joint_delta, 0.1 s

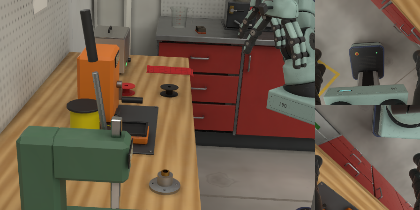R joints -6 -36 3 138 -48 97 -108, 209 -303 306, 0 0 -100, 0 100 0, 152, tips 0 -92 177, 15 90 178, -15 90 178. L joints -40 32 -3 77 -45 100 99, 531 -34 352, 0 0 -100, 0 -100 0, 152, tips 0 92 177, 15 -91 178, -15 -91 178. Torso joints 533. Camera 1707 713 699, -64 -67 -36, -73 68 4

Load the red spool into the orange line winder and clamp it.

hold
